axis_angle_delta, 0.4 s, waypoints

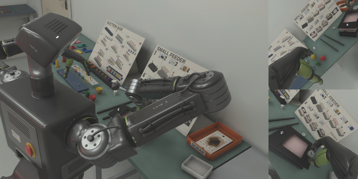R 397 -87 908, 1 0 -100, 99 15 1, 24, tips 15 27 125, 24 66 126, 6 66 125, -10 41 66, -21 39 60. L 380 329 966, 0 0 -100, -90 43 0, 96, tips 15 9 124, 21 -103 125, 4 -102 125, -12 -103 122, -28 -102 104. Base. Camera -315 -624 1563, 66 56 -50, 67 -74 5

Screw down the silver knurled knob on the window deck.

right position: 0.0 0.0 -0.1; rotation: 0.00 0.00 -1.00 23.1; gripper: 0.3; thumb: 0.4 3.2 -1.2; index: -0.2 -1.5 -0.5; middle: -0.1 -1.3 -0.5; ring: 0.0 0.0 -0.3; little: 0.1 0.0 -0.3
left position: 0.0 0.0 0.0; gripper: 9.6; thumb: 0.0 0.0 0.0; ring: 0.0 0.0 0.0; little: 0.0 -0.1 0.0
base: 0.0 0.0 0.0
